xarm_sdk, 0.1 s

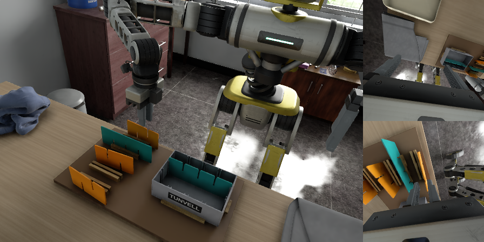R 341 -294 855, 0 0 -100, -99 13 0, 21. L 509 176 1080, 0 0 -100, 0 -100 0, 110. Base. Camera 858 -4 1311, -75 -26 -61, -39 92 9
right.set_servo_cartesian([341.5, -294.1, 855.2, -179.8, 0.3, -97.2])
right.set_gripper_position(162)
left.set_servo_cartesian([509.3, 176.0, 1080.2, 180.0, 0.0, 0.0])
left.set_gripper_position(850)
base.move(0.0, 0.0, 0.0)

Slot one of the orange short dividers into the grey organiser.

right.set_servo_cartesian([335.8, -307.2, 847.1, -180.0, 0.0, -97.2])
left.set_servo_cartesian([509.5, 176.2, 1080.0, 180.0, 0.0, 0.0])
